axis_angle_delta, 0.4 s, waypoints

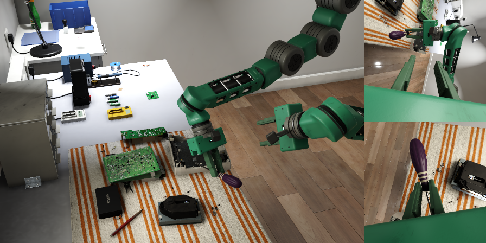R 527 83 74, -18 53 -83, 91 41 6, 17. L 442 173 273, 31 -76 -57, -4 -61 79, 44. Camera 870 1030 893, -20 -83 -53, -97 25 -2

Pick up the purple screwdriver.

right position: -1.9 -2.5 5.5; rotation: 0.96 -0.01 -0.28 17.7; gripper: 0.0
left position: 0.0 0.0 -0.1; rotation: -0.74 -0.09 0.67 0.9
